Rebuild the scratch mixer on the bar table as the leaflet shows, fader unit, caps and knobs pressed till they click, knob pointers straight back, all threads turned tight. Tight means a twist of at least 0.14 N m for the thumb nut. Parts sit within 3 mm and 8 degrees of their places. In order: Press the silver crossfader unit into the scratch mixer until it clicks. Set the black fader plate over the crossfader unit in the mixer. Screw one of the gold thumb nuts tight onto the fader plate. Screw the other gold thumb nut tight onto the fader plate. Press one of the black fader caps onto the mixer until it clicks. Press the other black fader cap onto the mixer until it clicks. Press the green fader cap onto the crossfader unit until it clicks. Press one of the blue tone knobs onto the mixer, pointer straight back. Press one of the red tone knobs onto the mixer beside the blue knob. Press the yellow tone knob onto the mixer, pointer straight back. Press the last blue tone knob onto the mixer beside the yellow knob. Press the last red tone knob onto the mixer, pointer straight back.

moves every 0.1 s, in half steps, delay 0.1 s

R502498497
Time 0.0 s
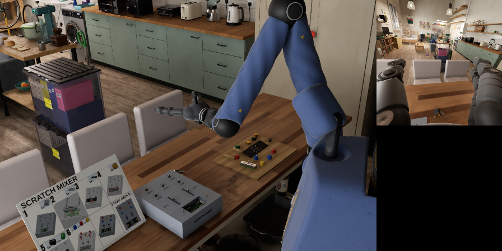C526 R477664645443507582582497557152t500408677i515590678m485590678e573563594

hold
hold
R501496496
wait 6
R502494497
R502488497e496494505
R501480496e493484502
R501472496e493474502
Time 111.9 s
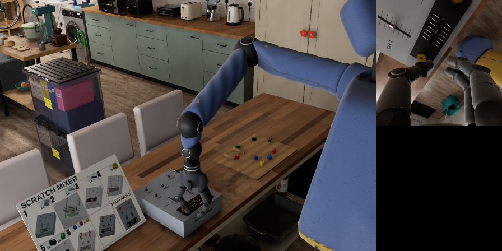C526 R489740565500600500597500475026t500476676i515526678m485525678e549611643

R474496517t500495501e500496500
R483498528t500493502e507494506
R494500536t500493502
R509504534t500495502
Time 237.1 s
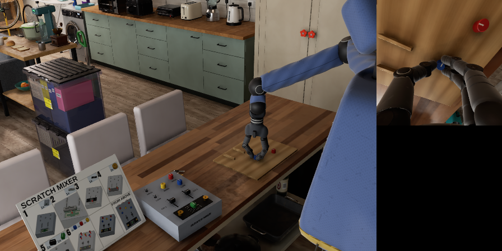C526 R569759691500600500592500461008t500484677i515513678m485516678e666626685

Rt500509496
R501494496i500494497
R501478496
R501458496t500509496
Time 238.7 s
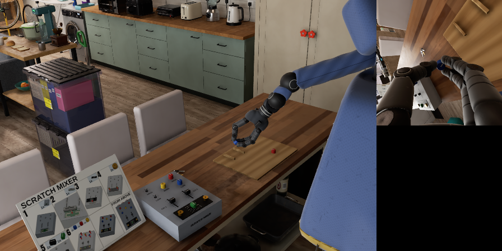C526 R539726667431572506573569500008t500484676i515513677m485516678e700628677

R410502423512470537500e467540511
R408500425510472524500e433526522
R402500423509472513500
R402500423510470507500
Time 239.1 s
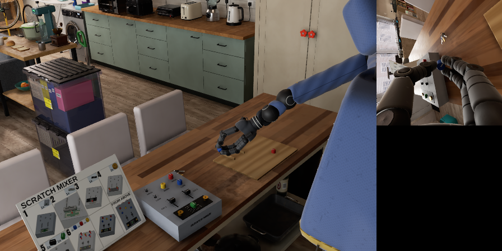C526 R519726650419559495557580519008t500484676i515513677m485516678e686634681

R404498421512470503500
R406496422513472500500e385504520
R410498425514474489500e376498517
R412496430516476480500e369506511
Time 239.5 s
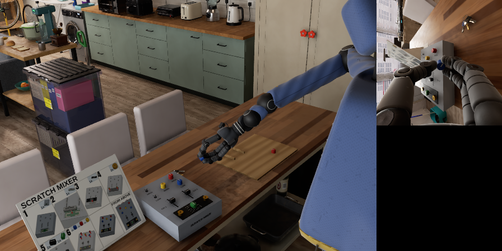C526 R498726634423561483552576538008t500484676i515513677m485516678e660636685

R417494434516478475500e359494504
R426494440516480474500
R431490444517480472500
R436494443517480470500
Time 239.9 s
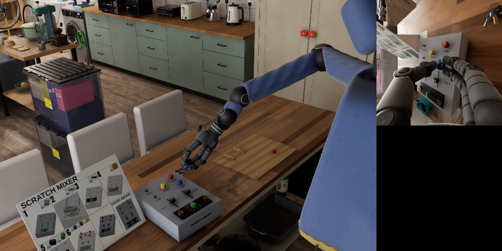C526 R482726621439576479557561555008t500484676i515513677m485516678e628630684

R435494445517480470500
R436496448517480472500e347442459
R438498448518482474500e347446446
R440502451518482474500e352454437
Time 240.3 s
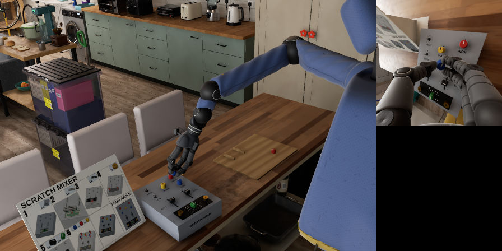C526 R468726610458589482558541571008t500484676i515513677m485516678e595618675

R441508451516482474500e357462428
R443510454517482472500
R448516457517484472500
R455520462517486472500
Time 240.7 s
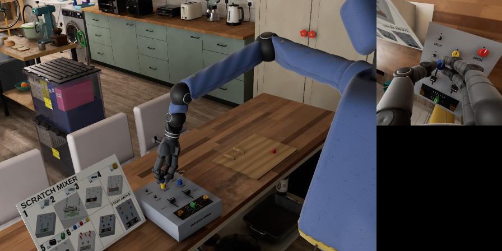C526 R458729602477596488554523581008t500484676i515513677m485516678e572612662

R462520466517488472500
R472524475516492474500
R484526485514496481500
R494520492509498490500
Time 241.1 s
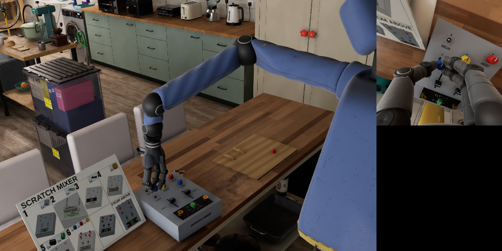C526 R451734596497600498550504587008t500484676i515513677m485516678e548609642

R501510496
R502504499
hold
hold
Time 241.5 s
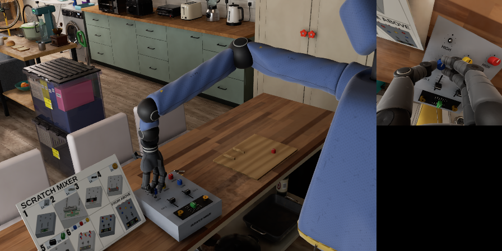C526 R451737596500600500549500587008t500484676i515513677m485516678e543609636

hold
hold
hold
R499500496503496497500
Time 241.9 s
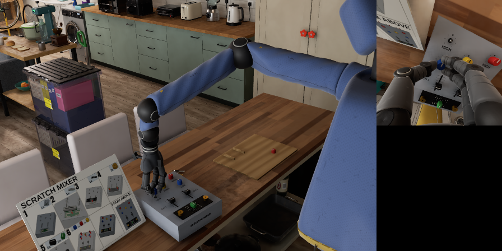C526 R451737596500600500549500587008t500484676i515513677m485516678e543609636

R499502496506492495500
R498504493506494495500
R499504496
R501506498
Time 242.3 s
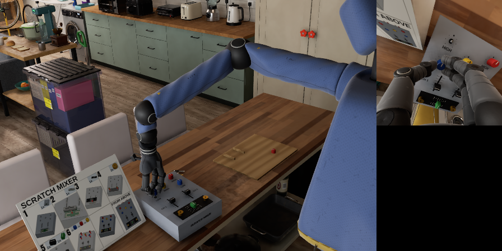C526 R450738595502600503546496589008t500484676i515513677m485516678e540609633

R502506501
R502506499
R501506496
R499506496
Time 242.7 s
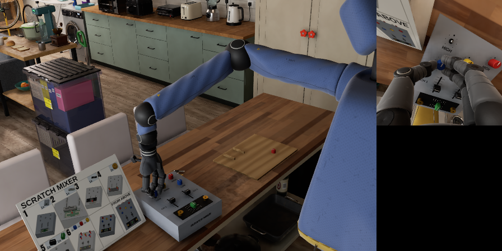C526 R451740596502600503546496589008t500484676i515513677m485516678e540610633

R499504496
R501502498
hold
hold
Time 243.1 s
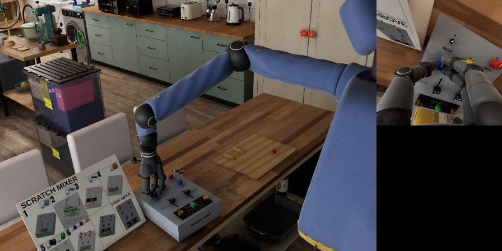C526 R451741596502600503546496589008t500484676i515513677m485516678e540611633

hold
R499500496t500514494i500491497m500486495
R499506496t500524488i500483493m500479491
R501508498t500531483i500477490m500473487
R501508498t500531482i500477489m500472486
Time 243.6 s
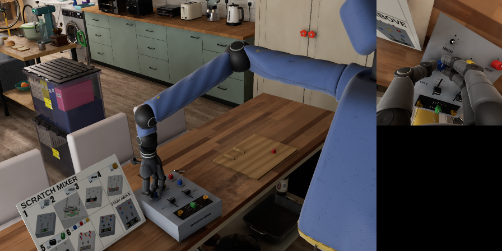C526 R450741596502600503546496589006t500486676i515512677m485516678e540612632

R501512498t500530483m500472487
R501514498i500479490
hold
hold
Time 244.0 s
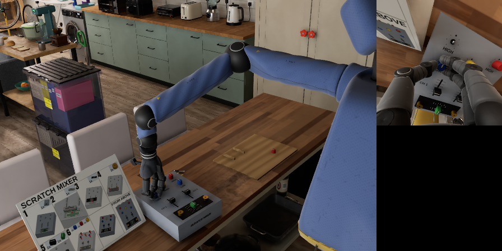C526 R450742596502600503546496589004t500487675i515510676m485516678e539612632

R501508498t500522489i500486494m500478491
R501504498t500508497i500495498m500492497
R501502498t500499500i500501500m500501500
R502500499t500498500i500502500m500502500
R502498499t500497500i500503500m500503500
R503494497t500496500i500504500m500503500
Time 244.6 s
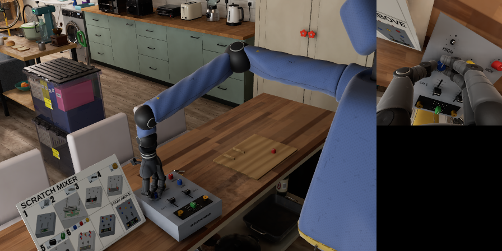C526 R450742596502600503546496589009t500484675i515512677m485519678e540612632

R503478497i500504500
R501460496499500502500m500502500
R501448496496500507500i500501499m500500499
R507448498492500514500t500499500i500504500m500499500
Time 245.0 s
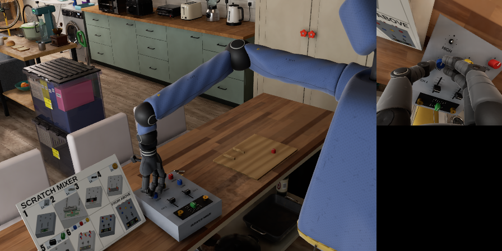C526 R450738596502600503546496589015t500481675i515516677m485521678e541609633

R515452506487502523500t500498501i500504501m500500501e573478572
R521458515482504532500t500497501i500504502m500500501e600486592
R533468522482508534500i500503501
R545482530480512532500i500502501
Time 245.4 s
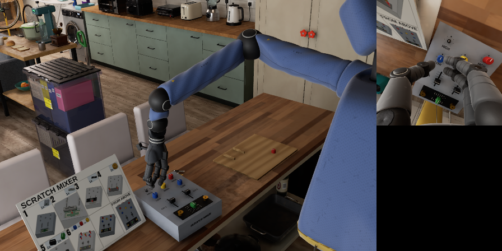C526 R452728597485599495547512588019t500479676i515519677m485521678e556604648

R550492534481514528500
R554496537481516528500
R559498539482518526500
R567500543482520524500
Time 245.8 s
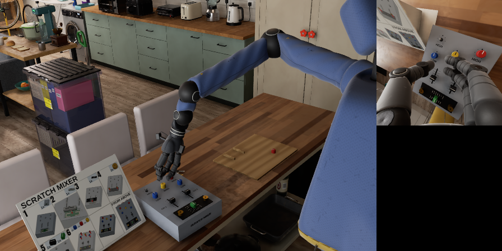C526 R464725606461591484551536578021t500478676i515521678m485521678e590614673

R566500545482520526500
R567502547482520526500e655560548
R571502548482520526500e660556537
R571500550482518526500
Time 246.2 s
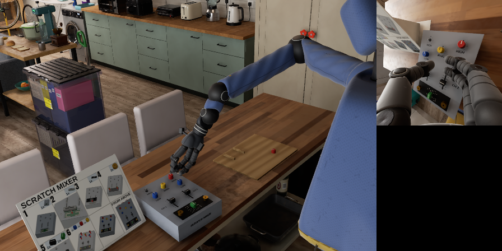C526 R478725617442579481554555564021t500478676i515521678m485521678e623625684

R574502551484520526500
R578504554484522526500
R583502558484522526500e663550492
R593502565484524520500e657530484
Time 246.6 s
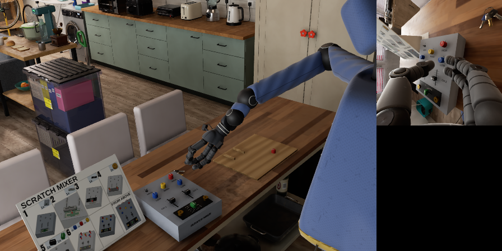C526 R494725629426565482551572547021t500478676i515521678m485521678e657636685

R604502573484528512500
R609500576486530504500
R609500576487530500500
R607500574488530498500e622484463
